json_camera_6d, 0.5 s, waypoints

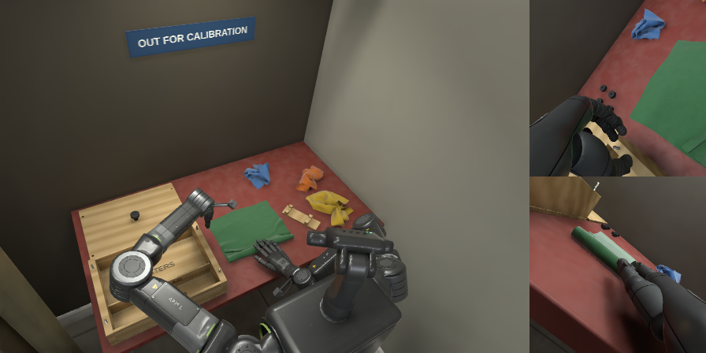R 12 362 1368, -34 40 85, -51 -84 19, 31, tips 55 103 75, 27 144 96, 4 153 102, -17 144 97, -39 124 83. L -208 164 1250, -8 77 63, 8 64 -77, 24, tips 15 -27 124, 24 -67 125, 7 -67 125, -10 -40 66, -21 -39 59. Base. Camera 2026, 9 -71 -69
{"right": {"position": [0.012, 0.362, 1.368], "rotation": [-0.793, 0.369, -0.485, -0.507, -0.841, 0.188], "gripper": 0.031, "thumb": [0.055, 0.103, 0.075], "index": [0.027, 0.144, 0.096], "middle": [0.004, 0.153, 0.102], "ring": [-0.017, 0.144, 0.097], "little": [-0.039, 0.124, 0.083]}, "left": {"position": [-0.208, 0.164, 1.250], "rotation": [0.994, 0.006, 0.113, 0.084, 0.638, -0.766], "gripper": 0.024, "thumb": [0.015, -0.027, 0.124], "index": [0.024, -0.067, 0.125], "middle": [0.007, -0.067, 0.125], "ring": [-0.010, -0.040, 0.066], "little": [-0.021, -0.039, 0.059]}, "base": [0.000, 0.000, 0.000]}

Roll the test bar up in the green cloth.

{"right": {"position": [0.007, 0.358, 1.377], "rotation": [-0.792, 0.368, -0.486, -0.508, -0.840, 0.192], "gripper": 0.031, "thumb": [0.056, 0.103, 0.074], "index": [0.026, 0.143, 0.096], "middle": [0.004, 0.153, 0.102], "ring": [-0.017, 0.144, 0.097], "little": [-0.039, 0.123, 0.085]}, "left": {"position": [-0.208, 0.164, 1.250], "rotation": [0.994, 0.006, 0.113, 0.084, 0.638, -0.766], "gripper": 0.024, "thumb": [0.015, -0.027, 0.124], "index": [0.024, -0.067, 0.125], "middle": [0.007, -0.067, 0.125], "ring": [-0.010, -0.040, 0.065], "little": [-0.021, -0.039, 0.060]}, "base": [0.000, 0.000, 0.000]}
